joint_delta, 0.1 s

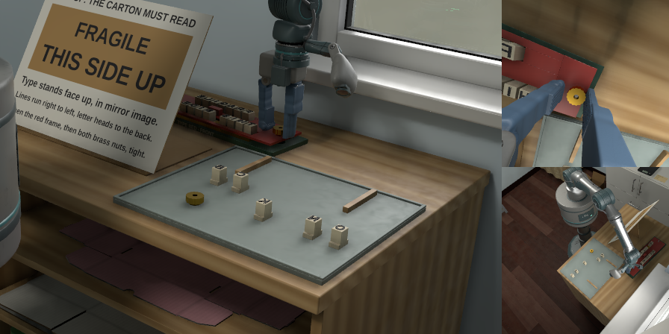R joints -3 71 61 -1 47 164, 733 28 39, 0 -1 -100, 33 -94 1, 36. Torso joints 349. Base. Camera -241 -1151 576, 56 74 -37, 81 -58 6

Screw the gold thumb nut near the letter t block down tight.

R498507480502510260500 B500500500
